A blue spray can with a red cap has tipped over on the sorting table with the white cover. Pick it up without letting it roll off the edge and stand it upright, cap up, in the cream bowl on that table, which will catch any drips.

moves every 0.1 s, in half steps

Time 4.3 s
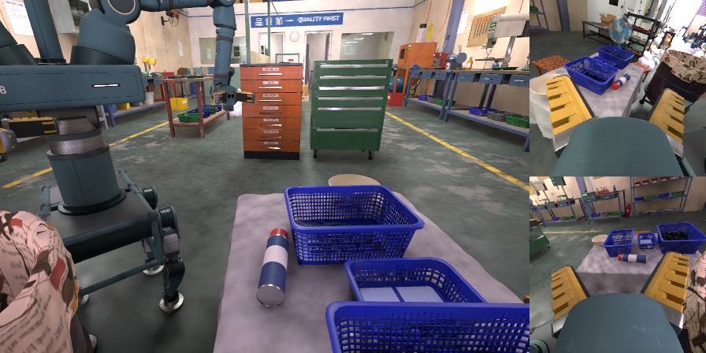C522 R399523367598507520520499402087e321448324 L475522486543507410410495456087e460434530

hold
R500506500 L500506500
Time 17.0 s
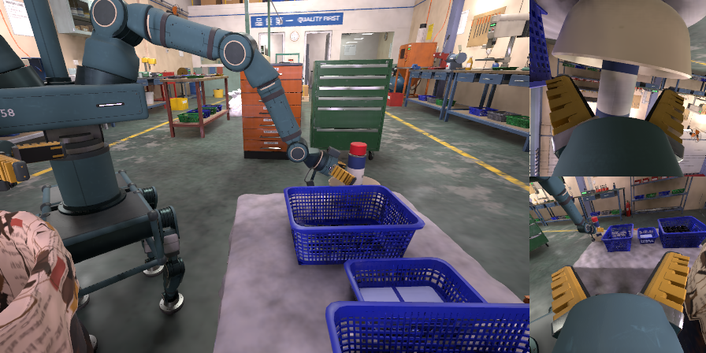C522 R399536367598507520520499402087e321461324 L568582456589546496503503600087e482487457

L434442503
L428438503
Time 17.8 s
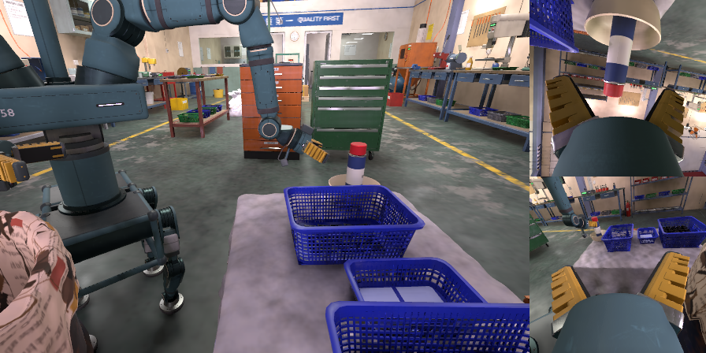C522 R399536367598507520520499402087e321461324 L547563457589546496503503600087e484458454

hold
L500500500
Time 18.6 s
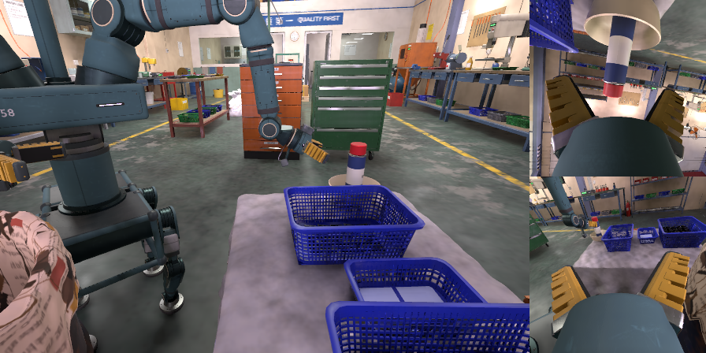C522 R399536367598507520520499402087e321461324 L547563457589546496503503600087e484458454

done
